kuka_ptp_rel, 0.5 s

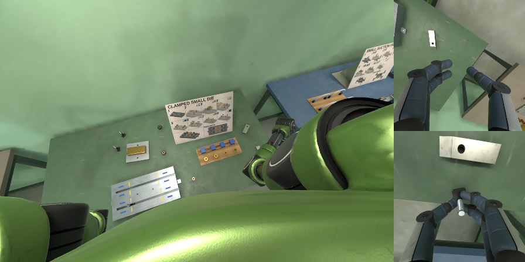R joints 55 8 77 -38 -98 -72, 255 -590 38, 0 0 -100, 96 26 0, 0, tips 0 -8 144, 12 10 147, -12 3 144. L joints 82 17 104 -22 -87 -151, 111 739 271, -1 0 -100, -46 89 0, 27, tips 0 22 146, 12 -21 147, -12 -21 147. Torso joints 814. Base. Camera 91 -15 939, 42 -11 -90, -25 -97 0

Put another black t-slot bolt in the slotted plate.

R: PTP_REL {A1 -2.82, A2 -2.06, A3 11.15, A4 0.27, A5 -10.58, A6 -0.65}
L: PTP_REL {A1 0.00, A2 0.04, A3 -0.09, A4 0.00, A5 0.03, A6 0.01}
L: GRIP(26.4)
